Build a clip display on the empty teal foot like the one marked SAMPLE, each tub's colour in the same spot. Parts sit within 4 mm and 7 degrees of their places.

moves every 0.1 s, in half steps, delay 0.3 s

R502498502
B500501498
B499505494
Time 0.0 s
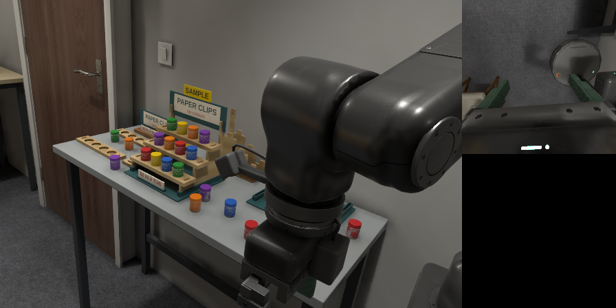C522 R520573323500600500560500580110e594466353

B498509487
B497514480
R500500500 B497519473
B496524467
B495528462
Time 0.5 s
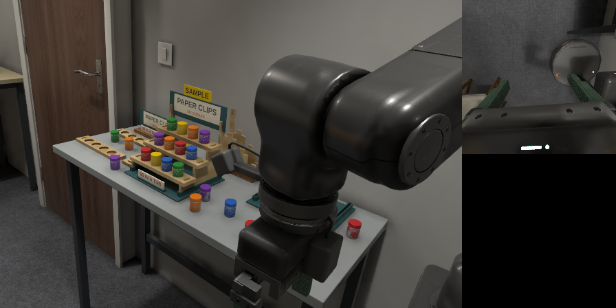C522 R518573324500600500562500579110e593466352

B495531456
B495535450
B494539445
B493543440
B493546435
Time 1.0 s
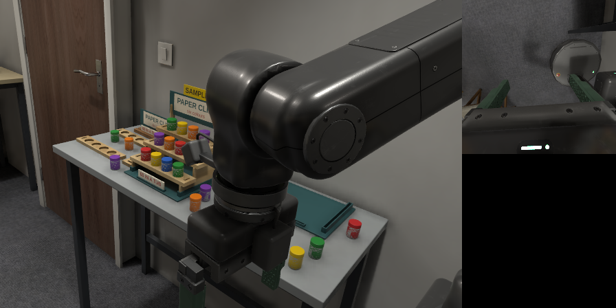C522 R507573328500600500572500569110e585466345

B494549431
B494552428
B493554424
B492556421
B492557419
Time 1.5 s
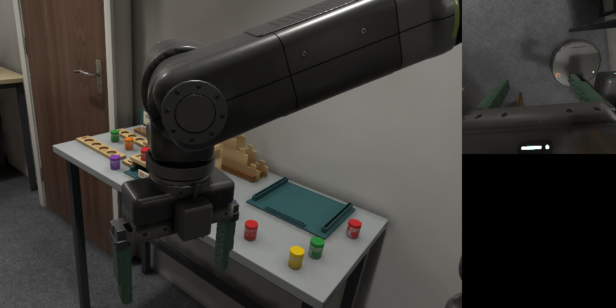C522 R487573340500600500588500547110e566466335

B493559418
B493560416
B493560415
B493560415
B492560416
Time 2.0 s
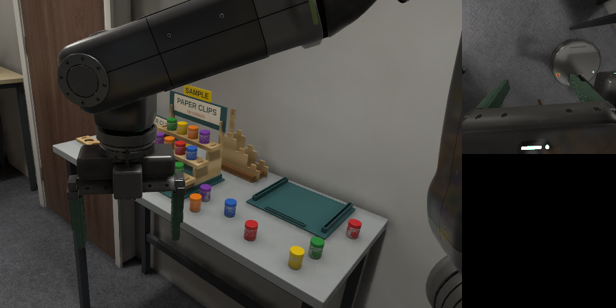C522 R471573357500600500598500522110e548466331

B492560416
B493559418
B493557420
B493555422
B493554424
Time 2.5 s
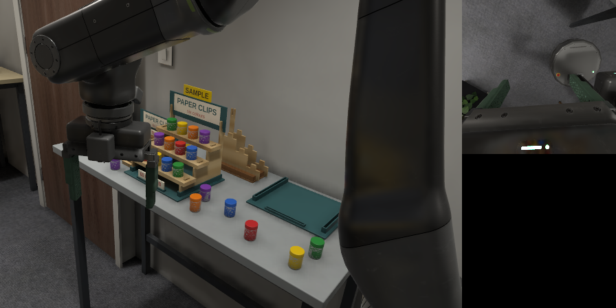C522 R459573381500600500599500490110e524466332

B493552428
B493548432
B494545436
B494542440
B494539445
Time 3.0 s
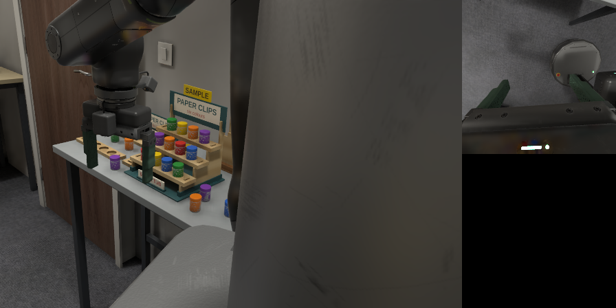C522 R455573405500600500592500462110e504466340

R502500500 B494535450
B495531456
B496527462
B496523468
B497518474
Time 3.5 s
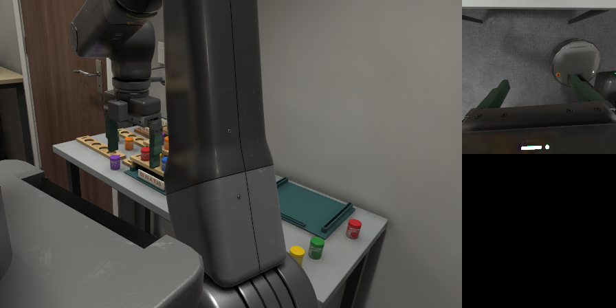C522 R458573424500600500581500442110e489466351

B497513481
B498509488
B499504494
B500504498
B501508500
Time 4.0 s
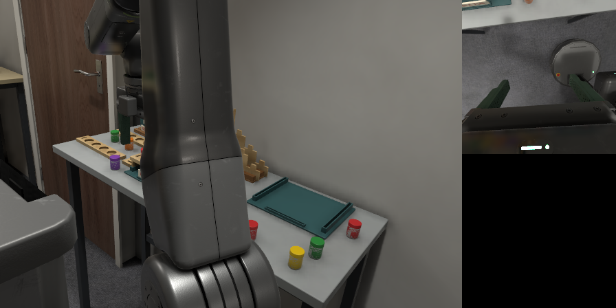C522 R460573432500600500576500435110e484466356

B503516501
B504525501
B506533500
B507539500
B507545500
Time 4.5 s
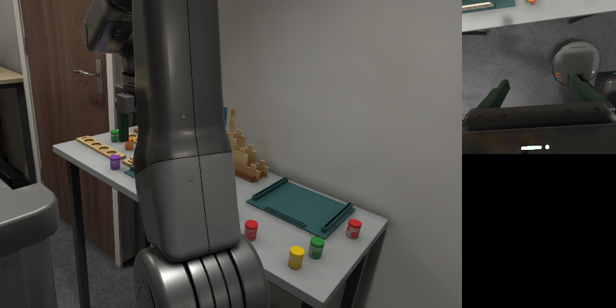C522 R456573436500600500576500435110e480466361

B508551500
B509557500
B510561501
B511564501
B511567501
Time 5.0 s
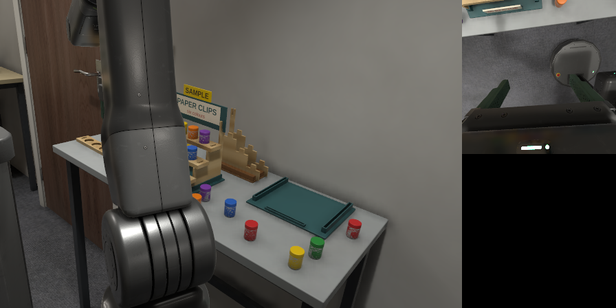C522 R439573456500600500576500435110e463466381

B511569500
B511570500
B512570501
B512570501
B511568501
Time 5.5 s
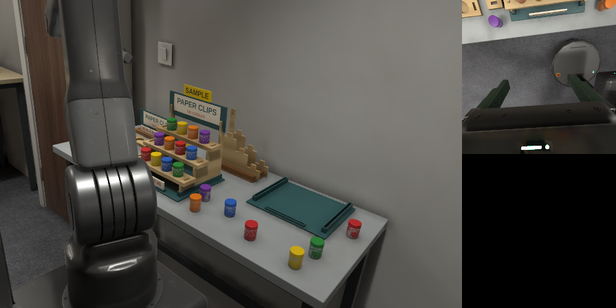C522 R417573482500600500576500435110e444466404

B511565500
B510562500
B509558500
B508553501
B508547501
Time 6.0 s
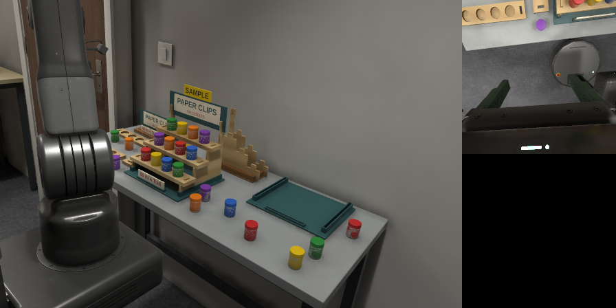C522 R393573511500600500576500435110e420466432

B507540500
B506534500
B504527500
B503519500
B502511500
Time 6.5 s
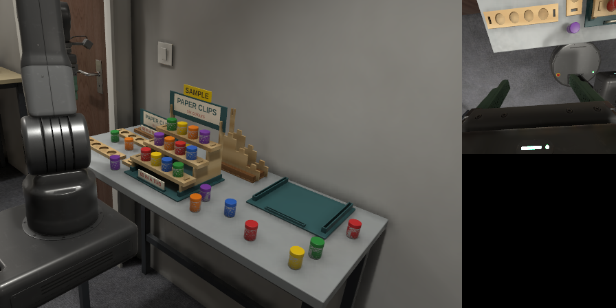C522 R376573531500600500576500435110e401466454

hold
hold
hold
hold
R515508516500490500460
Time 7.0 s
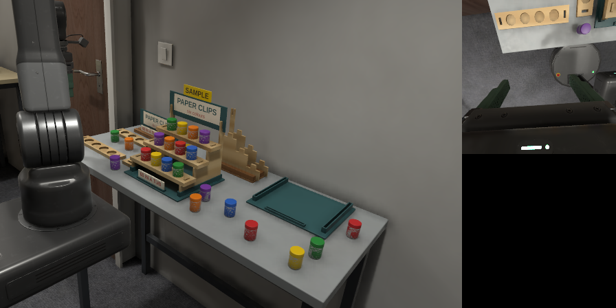C522 R371573536500600500576500435110e396466461

R529518534500478500460
R542526548500470500460
R546530554500466500500
R549530555502464500500
R549530555502464500460
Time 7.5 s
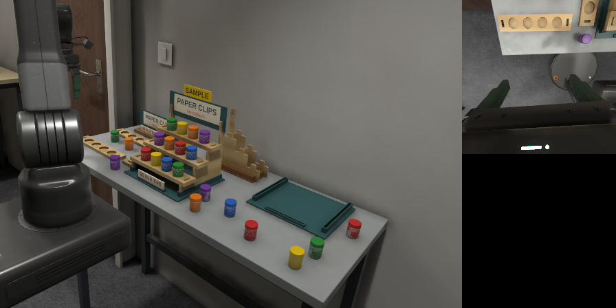C522 R375576541500600500583500444110e395467464

R549530555500464500460
R547532556500464500500
R547532556502464500500
R549530555502464500500
R549530555500464500500
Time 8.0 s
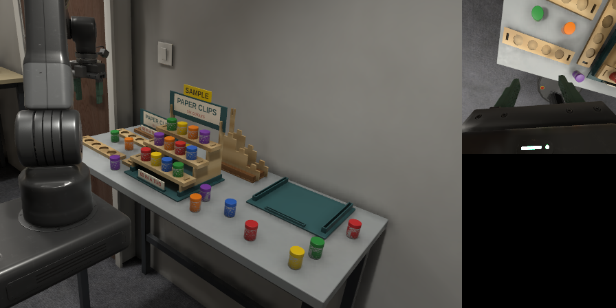C522 R389585558500600499598500478070e396475482

R546532554500464500500
R546532554502464500500
R547532556502464500500
R547532556502464500500
R546534554500464500500
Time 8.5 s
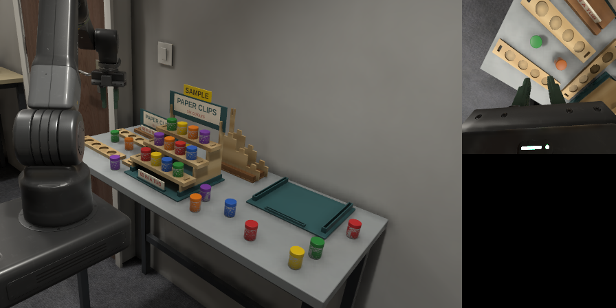C522 R401593572500600499600500509030e399482494

R546534554500464500500
R547534556502464500500
R546534554502464500500
R546534554502464500500
R546536554502464500500
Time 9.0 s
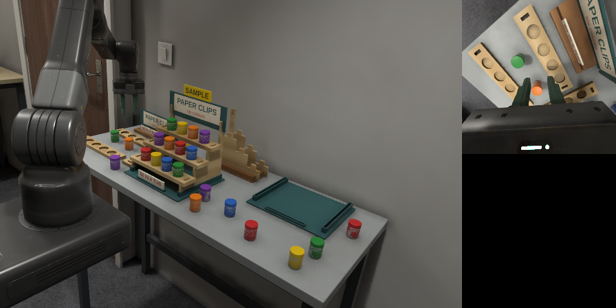C522 R413603588499600499591501542030e404494509

R544538552502464500500
R537538543500470498500
R529534532500480498500
R515520516502490500500
hold
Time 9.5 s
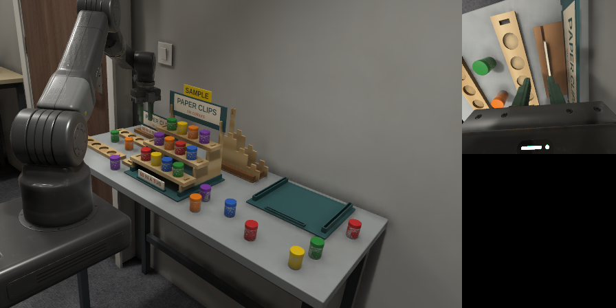C522 R427615604500600499570501571030e411512524

hold
R499496496500500500500
hold
R500508498
R498526498500498500500
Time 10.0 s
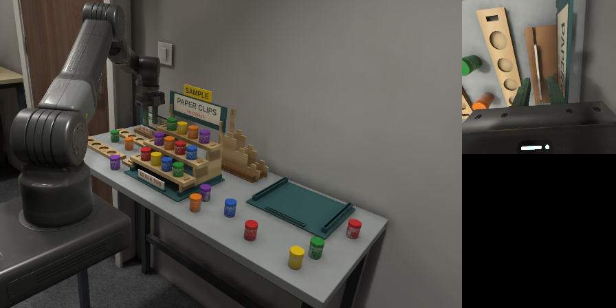C522 R428617606500600500567500574030e412515525

R498538498
R500538498
R500526498
hold
hold
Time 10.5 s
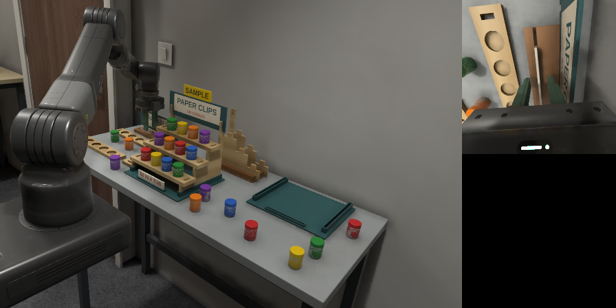C522 R428624606500600499566500575030e412519528

hold
hold
hold
R501496496
hold
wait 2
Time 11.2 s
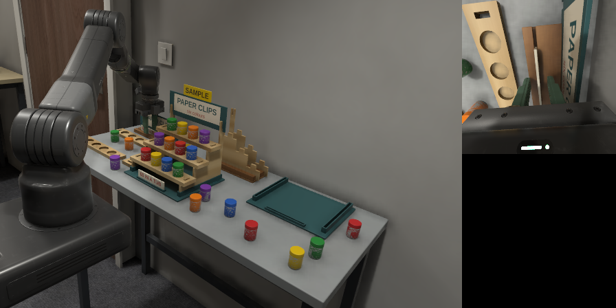C522 R428626606500600500566500575030e412520528

R499498496500500500470
hold
R500498498
hold
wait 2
R501486496
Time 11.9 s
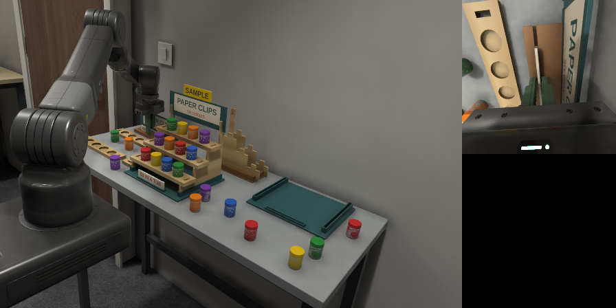C522 R428626606500600500566500575003e412520528

R501464496
R499438490
R495414481
R493402465
R492404447
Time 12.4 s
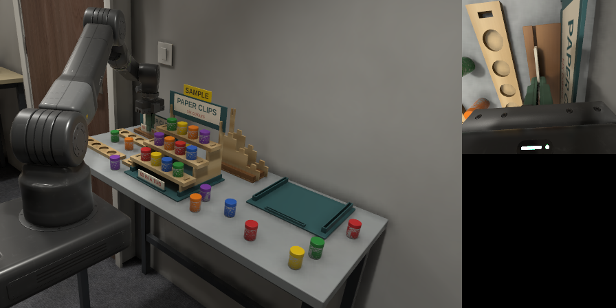C522 R428621606500600500566500575003e412515526

R496414432
R502424421500498500500
R511434411
R520442406
R530448406
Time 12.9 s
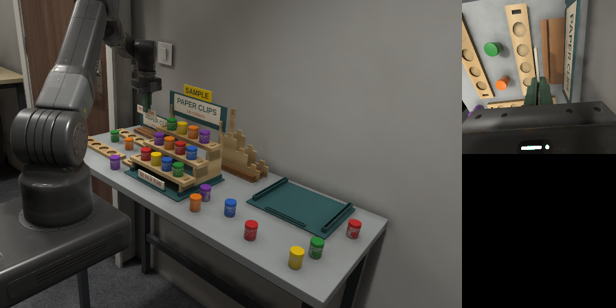C522 R427599595500600500566500575003e411499514

R541456407
R547462406
R553466407
R557470411
R564476412498498500500
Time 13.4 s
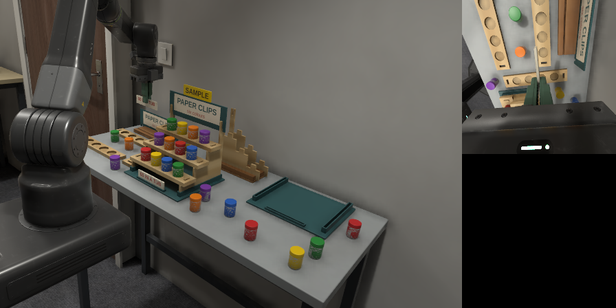C522 R433584571500600500566500575003e414480492

R568480413
R570482415
R572484416
R575488418
R577492422
